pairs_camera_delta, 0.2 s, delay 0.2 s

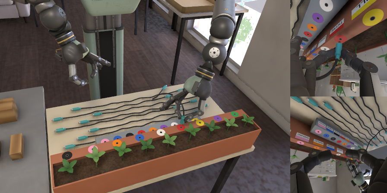R -194 -56 813, 40 82 42, 40 -56 72, 25, tips 0 -22 128, 23 103 129, 0 20 130, -23 101 130. L 135 70 793, -38 90 22, 83 44 -35, 7, tips 0 12 144, 23 -78 145, 0 -12 146, -23 -78 145. Base. Camera 711, 7 -76 -64

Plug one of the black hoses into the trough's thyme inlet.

R: position x=+0 y=+0 z=+0 grip=+1 thumb thumb_x=+0 thumb_y=+0 thumb_z=+0 index index_x=+0 index_y=+1 index_z=-1 middle middle_x=+0 middle_y=+1 middle_z=+0 ring ring_x=+0 ring_y=+2 ring_z=-1 | L: position x=+0 y=+9 z=+1 rotation rx=+0.3 ry=-1.3 rz=+1.7 grip=-7 thumb thumb_x=+0 thumb_y=-29 thumb_z=-17 index index_x=+0 index_y=+0 index_z=+0 middle middle_x=+0 middle_y=+41 middle_z=-29 ring ring_x=+0 ring_y=+0 ring_z=+0 | base forward=+0 left=+0 turn_left=+0.0
